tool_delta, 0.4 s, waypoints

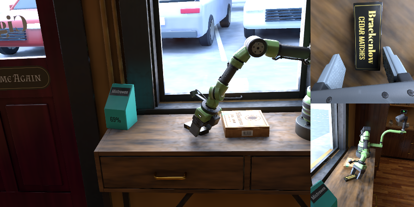R 137 551 1202, -30 89 33, 74 0 68, 68. Camera 575, -2 34 94, 100 7 0

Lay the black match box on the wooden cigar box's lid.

R533513518493502514500
